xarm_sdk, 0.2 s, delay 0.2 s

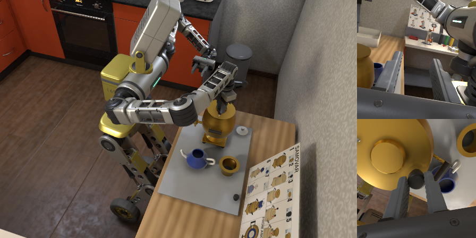R 407 42 269, 1 -1 -100, 74 -67 1, 23. L 229 231 277, 1 -99 12, -100 -1 0, 40. Base. Camera 550 -925 1202, -23 65 -73, 93 38 5
right.set_servo_cartesian([407.0, 42.0, 269.1, 179.5, 0.0, 47.9])
right.set_gripper_position(174)
left.set_servo_cartesian([229.5, 231.5, 276.7, 1.7, -83.0, 88.7])
left.set_gripper_position(307)
base.move(0.0, 0.0, 0.0)

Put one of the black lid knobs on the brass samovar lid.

right.set_servo_cartesian([407.4, 41.2, 262.6, 180.0, 0.1, 47.9])
right.set_gripper_position(0)
left.set_servo_cartesian([229.4, 231.4, 276.7, 1.7, -83.0, 88.7])
base.move(-0.1, 0.0, 0.0)
